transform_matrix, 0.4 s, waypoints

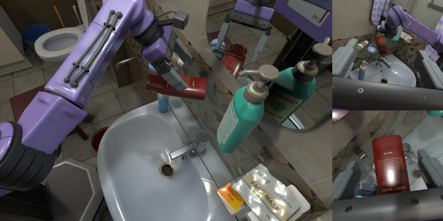R 700 -186 1239, 51 -37 -78, -59 -81 0, 94. L 400 165 1416, 67 -74 -7, -73 -67 10, 94. Camera 488 -502 1635, 25 48 -84, 90 -44 1
right matrix: 0.630 -0.586 0.509 0.700 -0.455 -0.811 -0.369 -0.186 0.629 0.001 -0.778 1.239; gripper: 0.094
left matrix: 0.120 -0.734 0.668 0.400 0.015 -0.672 -0.741 0.165 0.993 0.099 -0.070 1.416; gripper: 0.094

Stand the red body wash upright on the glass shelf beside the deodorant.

right matrix: 0.620 -0.586 0.521 0.709 -0.451 -0.810 -0.374 -0.192 0.642 -0.003 -0.767 1.182
left matrix: 0.120 -0.734 0.669 0.400 0.015 -0.672 -0.740 0.165 0.993 0.098 -0.070 1.416
